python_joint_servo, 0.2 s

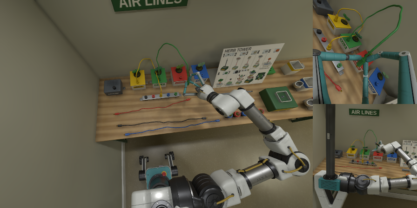R joints 127 82 -91 119 -99 42 -83, 694 -244 222, 83 36 -43, 48 -85 21, 8, tips 0 -16 166, 6 5 165, -5 5 166. Torso joints 131. Base. Camera 312 -16 848, 36 -4 -93, -12 -99 -1
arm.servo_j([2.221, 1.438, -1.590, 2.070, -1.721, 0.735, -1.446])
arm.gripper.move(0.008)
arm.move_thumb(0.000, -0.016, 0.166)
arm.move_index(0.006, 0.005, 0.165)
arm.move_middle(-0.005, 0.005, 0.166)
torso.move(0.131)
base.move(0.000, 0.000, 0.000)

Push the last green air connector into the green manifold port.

arm.servo_j([2.146, 1.384, -1.676, 2.119, -1.974, 0.629, -1.233])
arm.gripper.move(0.000)
arm.move_thumb(0.000, -0.010, 0.163)
arm.move_index(0.003, 0.002, 0.163)
arm.move_middle(-0.001, 0.000, 0.163)
